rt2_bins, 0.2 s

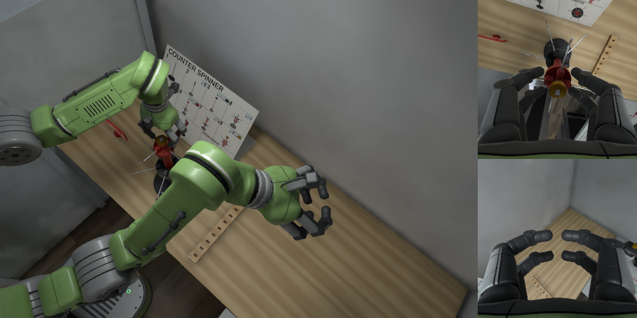R 549 -567 1400, 47 -67 -58, -82 -57 0, 11, tips 19 -14 130, 18 14 130, -18 14 131, -18 -14 131. L 593 -137 1158, 0 0 -100, 10 -100 0, 41, tips 18 29 147, 18 -28 146, -18 -28 146, -18 27 146. Base. Camera 306 -496 1938, 40 17 -90, 54 -84 8

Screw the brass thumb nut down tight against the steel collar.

0 128 128 128 128 128 128 232 128 128 128 128 128 128 128 128 128 128 128 128 126 133 127 128 128 210 172 128 128 128 128 128 128 128 128 128 128 128 128 128 128 128
